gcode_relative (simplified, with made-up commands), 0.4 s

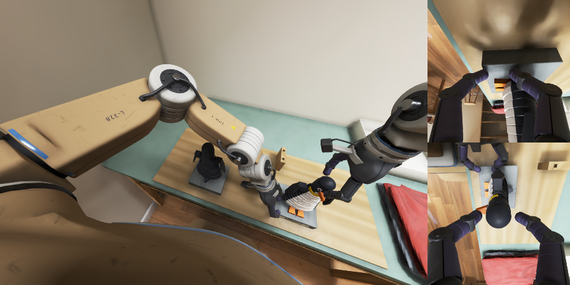R 330 -204 1010, 0 0 -100, 100 -6 0, 48, tips 0 -33 146, 0 32 147. L 295 -140 835, 0 -54 -84, 100 0 0, 30, tips 0 23 146, 0 -23 146. Base. Head 20 52. Camera 92 24 1365, 58 21 -79, 34 -94 0

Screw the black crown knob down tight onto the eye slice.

T1 G91 G1 X0.0 Y0.0 Z0.0 A0.0 B0.0 C-0.2 S33.8
T1 M100 (thumb) 0.0 8.5 -0.5
T1 M100 (index) 0.0 -8.2 -0.6
T2 G91 G1 X0.0 Y0.0 Z0.0 A0.0 B0.0 C0.0 S29.3
T2 M100 (thumb) 0.0 0.4 -1.1
